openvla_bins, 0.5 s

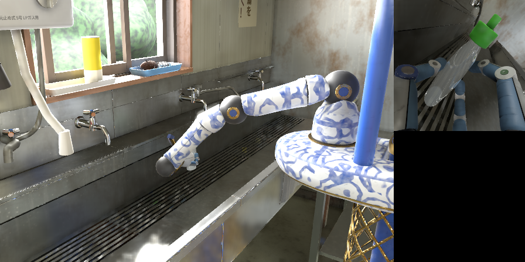R -18 80 1542, 38 -20 91, 93 6 -37, 38, tips 0 -31 147, 19 13 145, -22 14 145. Camera 716, 0 -95 -31

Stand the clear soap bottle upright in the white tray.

128 105 120 128 128 128 41 128 129 128 130 128 129 127 127 129
